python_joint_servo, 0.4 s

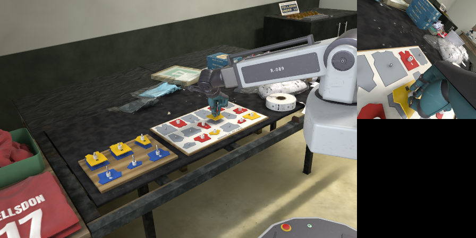R joints 12 73 42 -39 -71 93, 546 -211 52, 0 0 -100, -4 -100 0, 7, tips 16 36 122, 23 61 123, 6 56 123, -8 29 69, -17 31 61. Torso joints 649. Base. Camera 84 985 662, 43 -79 -44, -89 -45 -8
arm.servo_j([0.203, 1.266, 0.042, -0.676, -1.237, 1.631])
arm.gripper.move(0.007)
arm.move_thumb(0.016, 0.036, 0.122)
arm.move_index(0.023, 0.061, 0.123)
arm.move_middle(0.006, 0.056, 0.123)
arm.move_ring(-0.008, 0.029, 0.069)
arm.move_little(-0.017, 0.031, 0.061)
torso.move(0.649)
base.move(0.000, 0.000, 0.000)

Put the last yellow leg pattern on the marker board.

arm.servo_j([0.202, 1.237, 0.046, -0.684, -1.207, 1.642])
arm.gripper.move(0.000)
arm.move_thumb(0.015, 0.041, 0.121)
arm.move_index(0.023, 0.060, 0.122)
arm.move_middle(0.006, 0.052, 0.121)
arm.move_ring(-0.008, 0.029, 0.068)
arm.move_little(-0.016, 0.031, 0.062)
base.move(0.000, 0.000, 0.001)
